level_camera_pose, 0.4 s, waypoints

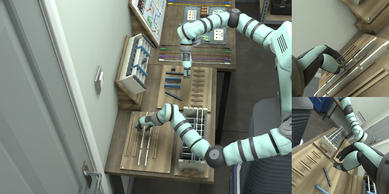R 117 1350 1271, 0 100 0, -13 0 -99, 14, tips 12 26 104, 18 53 106, 3 53 105. L -98 1483 1053, -18 98 2, 97 18 -14, 13, tips 13 -26 104, 18 -52 106, 4 -52 105. Base. Camera 1523, -5 76 64, 100 6 0
R529838568500600500487500401014t500500500i500500500m500500500 L476871513482598502597518486013t500500500i500500500m500500500 B500500500

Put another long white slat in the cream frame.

R529838568499600499487499401014 L476874513482598502597518486003t500496501i500508499m500505500
